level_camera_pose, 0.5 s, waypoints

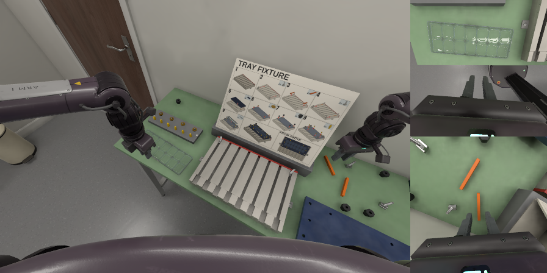R 540 598 326, 0 100 -1, -100 0 -4, 30. L -219 539 311, 0 100 0, 82 0 -57, 18. Base. Head 0 54. Camera 675, 0 81 58, 100 0 0
R635650332500600499400500496030 L445635328500600500582500443018 B500500500 E500500

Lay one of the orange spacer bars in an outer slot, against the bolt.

R635663332500600500400500502030
